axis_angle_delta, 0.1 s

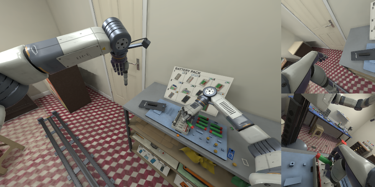R 436 -384 67, -8 23 -97, -18 96 24, 5, tips 18 33 106, 18 61 108, 6 45 62, -10 42 56, -22 42 51. L 589 -40 341, 0 0 -100, -100 0 0, 96, tips 15 12 123, 21 -106 124, 4 -106 125, -13 -107 122, -28 -104 102. Base. Camera 136 -20 559, 79 -18 -58, -23 -97 0

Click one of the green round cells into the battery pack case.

right position: 0.4 2.6 0.0; rotation: 0.18 0.11 0.98 16.9; gripper: 0.0; thumb: 0.1 1.1 -0.5; index: 0.2 -1.1 -0.6; middle: 0.0 0.0 0.0; ring: 0.0 0.0 0.0; little: 0.0 0.0 0.0
left position: 0.0 0.0 0.0; rotation: -0.99 0.15 -0.08 0.1
base: 0.0 0.0 0.0
